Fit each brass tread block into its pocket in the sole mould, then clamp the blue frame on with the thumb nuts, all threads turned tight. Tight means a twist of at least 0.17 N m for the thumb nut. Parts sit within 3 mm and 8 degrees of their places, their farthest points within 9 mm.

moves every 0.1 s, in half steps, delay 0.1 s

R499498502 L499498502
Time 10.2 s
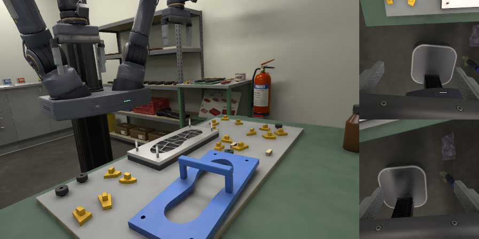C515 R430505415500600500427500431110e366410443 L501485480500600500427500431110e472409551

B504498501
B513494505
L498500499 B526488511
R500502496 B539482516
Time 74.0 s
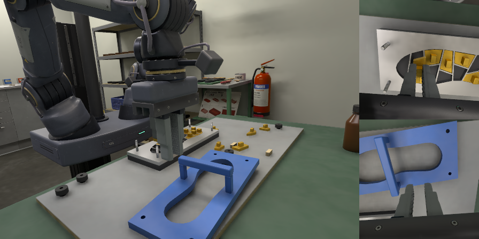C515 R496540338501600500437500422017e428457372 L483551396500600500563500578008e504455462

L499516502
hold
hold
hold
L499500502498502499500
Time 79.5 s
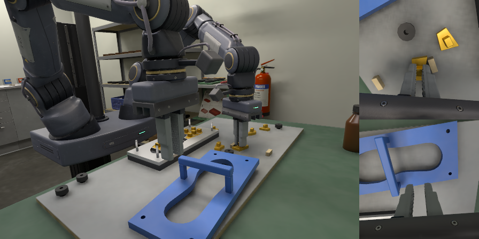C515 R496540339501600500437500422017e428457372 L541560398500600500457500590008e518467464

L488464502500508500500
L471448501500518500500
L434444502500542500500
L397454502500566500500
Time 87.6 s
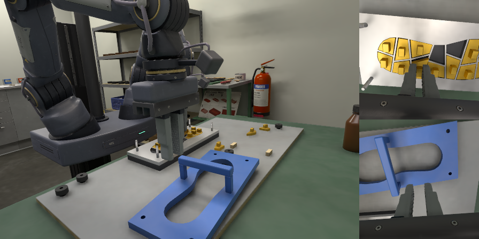C515 R496540339501600500437500422017e428457372 L500554419500600500437500423008e488440473

hold
L499500502500498500500
L500504500
L500512500
L499518502
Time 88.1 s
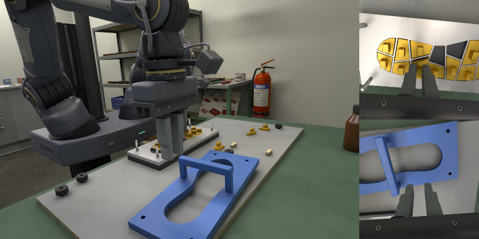C515 R496540339501600500437500422017e428457372 L500555418500600500437500422008e488440473

L499514502
hold
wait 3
L499500502500500500510
L499500502500500500508
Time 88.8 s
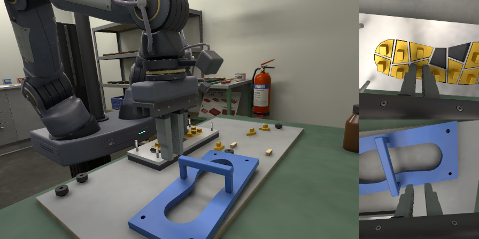C515 R496540339501600500437500422017e428457372 L500557418500600500437500422008e489441471

hold
hold
L499496502
L499490502
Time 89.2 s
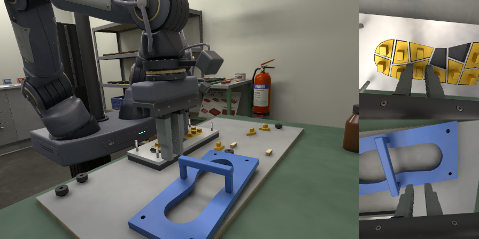C515 R496540339501600500437500422017e428457372 L500557418500600500437500422018e489442471

L504478502498504499500
L514460504498510499500
L542452509500530500500
L580456516500556500500
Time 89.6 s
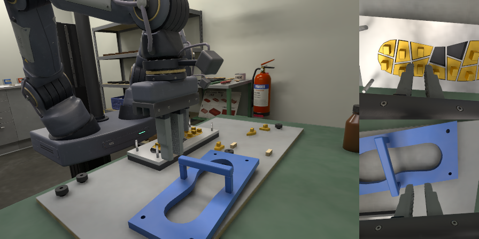C515 R496540339501600500437500422017e428457372 L501553418500600500435500424016e489440474

L614470522500580500500
L632484526500594500500
L639496526501600498500
L641504527501600498500
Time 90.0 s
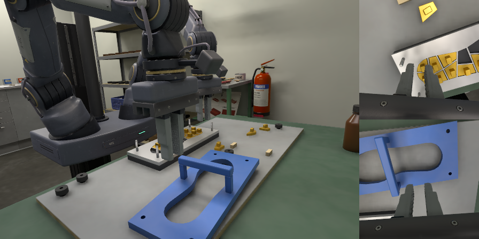C515 R496540339501600500437500422017e428457372 L521547422500600500407500464016e499442482

L635518525500596500500
L632540526500596500500
L604550520499578497500
L568542514499552497500
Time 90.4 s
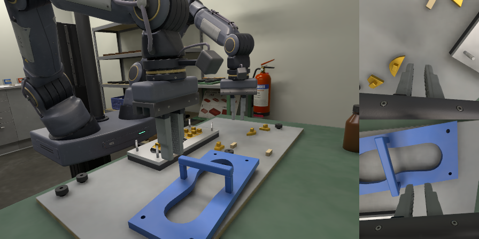C515 R496540339501600500437500422017e428457372 L550551427499600500405499531016e514452485

L533524505499528497500
hold
hold
L496498498
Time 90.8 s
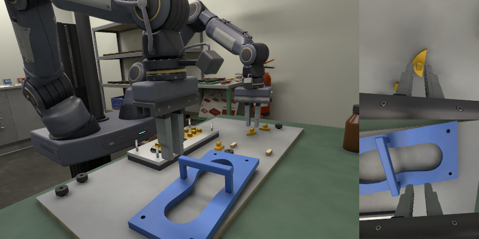C515 R496540339501600500437500422017e428457372 L559557429500600500416500554016e520458485

hold
L498504499
L497516501500498500500
L496522500
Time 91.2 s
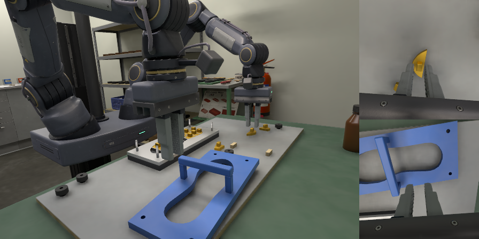C515 R496540339500600500437500422017e428457372 L559557429500600500416500554016e520458485

L497518501500498500500
L500510500500498500483
hold
hold
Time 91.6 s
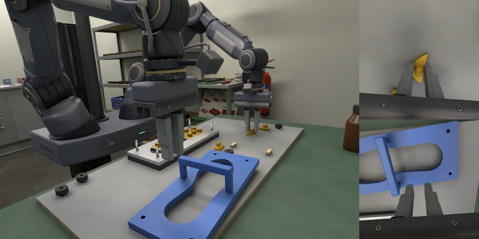C515 R496540339500600500437500422017e428457372 L559561429500600500415500553016e521460483

L497498501
hold
hold
L497494501
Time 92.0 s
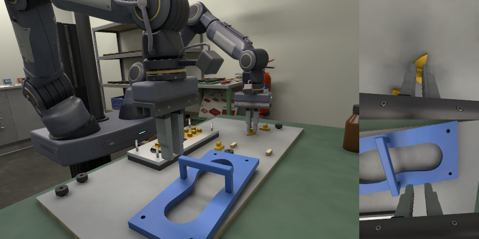C515 R496540339500600500437500422017e428457372 L559561429500600500415500552008e521460483

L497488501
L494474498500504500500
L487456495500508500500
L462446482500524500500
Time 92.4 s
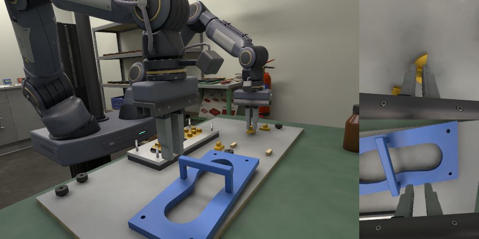C515 R496540339500600500437500422017e428457372 L558558428500600500416500554008e520459484

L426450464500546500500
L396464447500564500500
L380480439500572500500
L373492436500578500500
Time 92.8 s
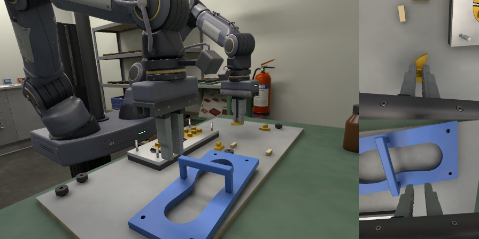C515 R496540339500600500437500422017e428457372 L543549420500600500439500579008e515454484

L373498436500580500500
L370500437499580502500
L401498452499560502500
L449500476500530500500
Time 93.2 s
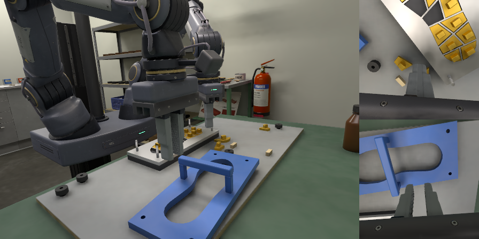C515 R496540339500600500437500422017e428457372 L517549407500600500490500599000e511453477

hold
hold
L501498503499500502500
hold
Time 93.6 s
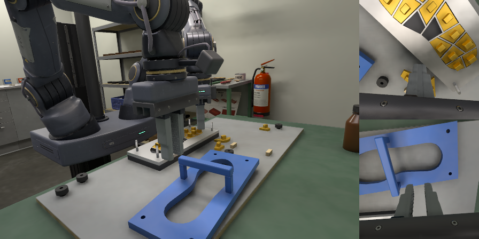C515 R496540339501600500437500422017e428457372 L514549405500600500497500600000e510453474

hold
L510502507500496500500
L526506515500488500516
L557516530500476500500
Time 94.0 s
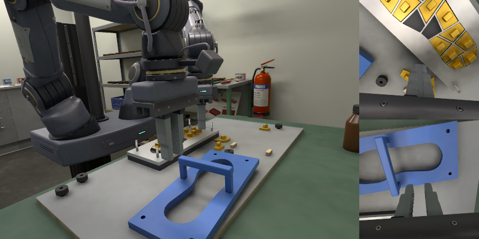C515 R496540339501600500437500422017e428457372 L515549406500600500495500600000e511453475

L577524543498466499500
L579530544500466500500
L558528533500476500500
L532522518500486500500
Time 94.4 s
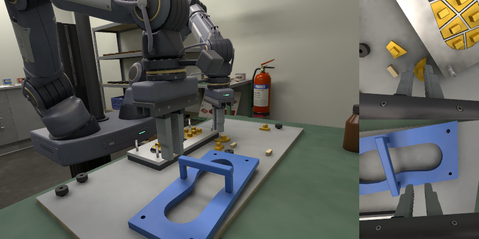C515 R496540339501600500437500422017e428457372 L530554413499600500475500597016e514455479

L510512507
hold
hold
hold
L497510501501498498500
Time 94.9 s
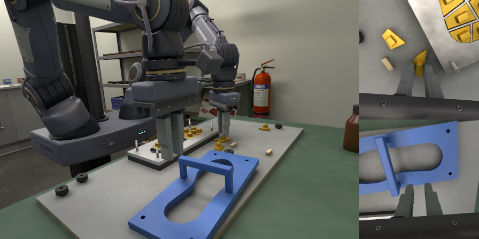C515 R496540339501600500437500422017e428457372 L532557415499600500471500596016e516456479

L497520501
L497522501
L499514502500500500484
L499506502
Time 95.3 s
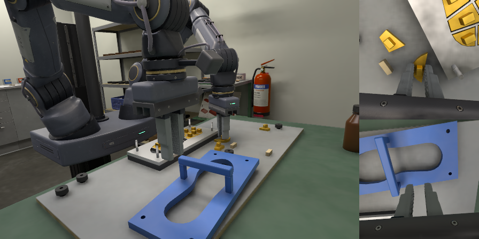C515 R496540339501600500437500422017e428457372 L532560415500600500470500595016e516457478

hold
hold
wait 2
L499496502
L499488502
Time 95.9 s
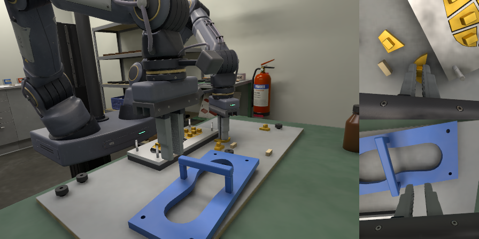C515 R496540339501600500437500422017e428457372 L532561415500600500470500595008e517458477

L497474501
L491452496498504499500
L480436491498510499500
L447448476500528500500
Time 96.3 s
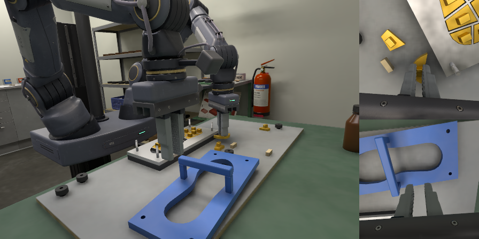C515 R496540339500600500437500422017e428457372 L532556414500600500471500596008e515456479

L414468457500548500500
L387490444502562501500
L378496440500568500500
L371498435500572500500
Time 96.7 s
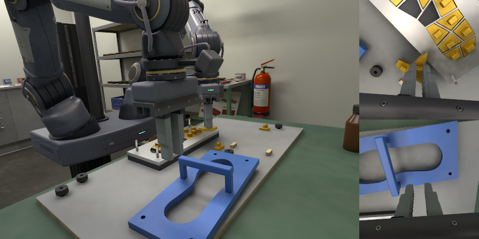C515 R496540339500600500437500422017e428457372 L517549407500600500499500600008e511453476

L372498437500570500500
L382502441500564500500
L398506448499556502500
L430516466499540502500
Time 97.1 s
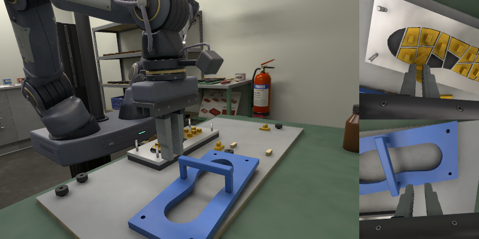C515 R496540339501600500437500422017e428457372 L491549394501600501547499588008e506456462

L462524482499522502500
L487522495
L497514501498502499500
hold
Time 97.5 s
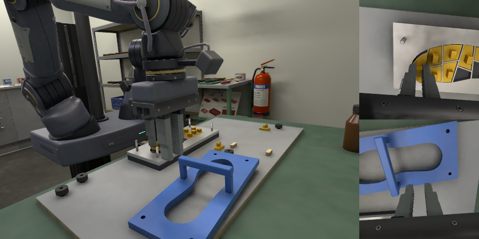C515 R496540338501600500437500422017e428457372 L481553388500600501563500578008e503460455

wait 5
L501498503
hold
hold
hold
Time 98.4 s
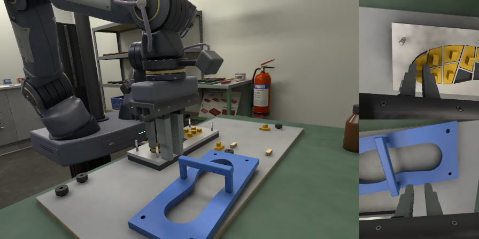C515 R496540338501600500437500422017e428457372 L482554388500600500563500577008e504460455

L498502504
L498504504
L498512504
L499518502
L499514502
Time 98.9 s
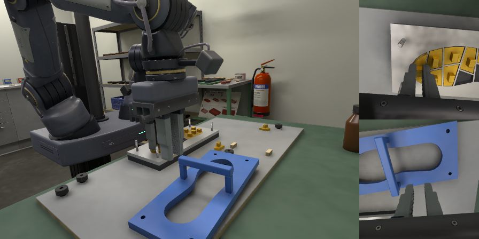C515 R496540339501600500437500422017e428457372 L481556389500600500563500577008e504461455

hold
hold
L501500503500500500510
L501500503500500500508
hold
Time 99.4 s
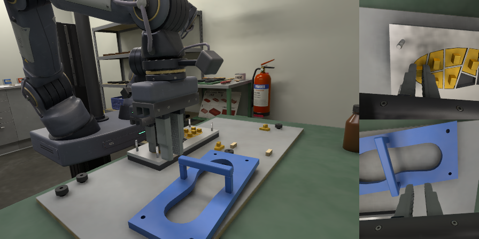C515 R496540339501600500437500422017e428457372 L481557389500600500563500577010e504461454

hold
L499496502
L499492502
L505478504500498500500
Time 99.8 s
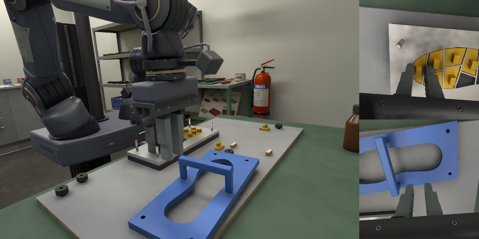C515 R496540338501600500437500422017e428457372 L482557389500600500563500577016e504462454

L513460510500494500500
L540452523500486500500
L573456542500474500500
R503498508500504500500 L604468557500462500500
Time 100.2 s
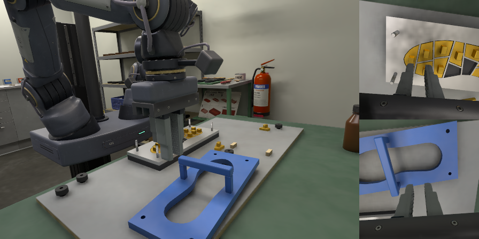C515 R496540338501600500437500422017e428457372 L487550392500600500558500582016e505458459

R507498518500510500500 L620482566500456500500
R520498545500528500500 L624494567500456500500
R538498579500550500500 L625500568500456500500
R552498609500568500500 L625500568500456500500
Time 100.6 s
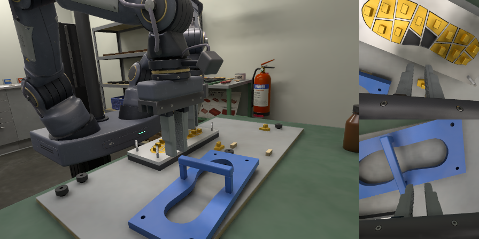C515 R499540344501600500427501432017e429456373 L511547404500600500531500595016e511454473

R558498620500576500500 L624498567500456500500
R558498624500582500500 L624498567500454500500
R560500625500582500500 L624498567501454498500
R558514624500580500500 L622500567501456498500
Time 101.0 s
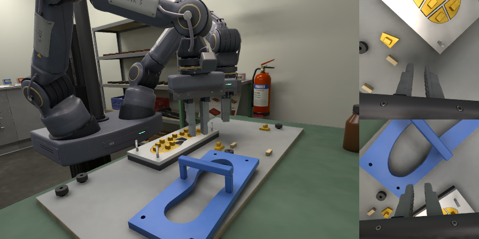C515 R510540368500600500402500479017e438453385 L537547418499600500499500600016e516454485

R560534625501582498500 L625504568501456498500
R556554615501578498500 L622518567500456500500
R549570599501568498500 L613540561500458500500
R536566574500550500500 L594548550501466498500
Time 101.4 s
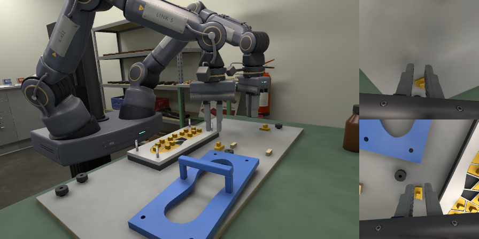C515 R523548393500600499406500533017e450455400 L562549432499600500468500595016e521457491

R518546540500526500500 L560540532501478498500
R503522514501510498500 L529522514499488497500
R497506501 L507508503
L498500499
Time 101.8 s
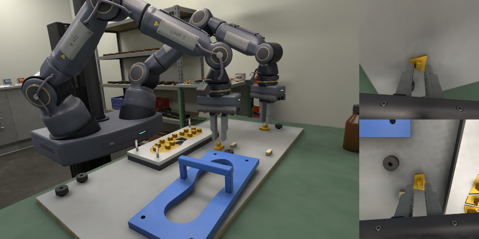C515 R526557401500600499413500550017e458460407 L574557438500600500454500589016e526464491

hold
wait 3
R496498498 L494496498
hold
hold
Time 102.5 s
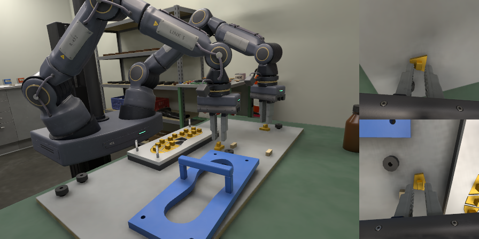C515 R526557401500600500413501549017e457460406 L574557438500600500455500589016e526464491

hold
R496510498
R496522500
R496524500
R497514501500500500483
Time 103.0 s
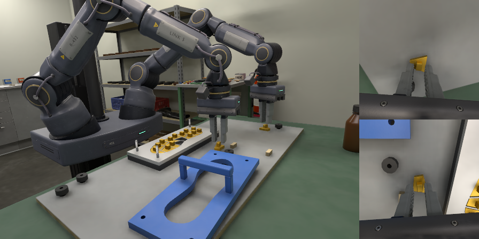C515 R526559400500600500413501549017e458460406 L574557438500600500455500589016e526464491

R498506499
hold
hold
R498496499
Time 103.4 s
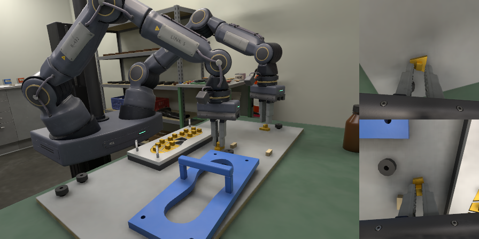C515 R526561400500600500413500549009e459461406 L574557438500600500455500589016e526464491

R496486500500498500500
R493472501500492500500
R478450506500472500500e471472486
R460436511500446500500
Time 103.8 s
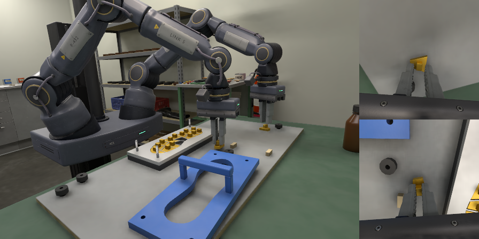C515 R526559400500600500412500547008e458460406 L574557438500600500455500589016e526464491

R443446517500418500500 L496498498
R430472522500400500500
R424490525500390500500
R425498523499390502500
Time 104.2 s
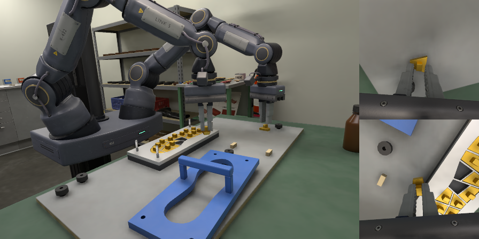C515 R515549404501600500400501497008e447451402 L574557437500600500455500589016e526464491

R430510522499398502500
R440520518499412502500
R460524511502442501500
R480522507502470501500
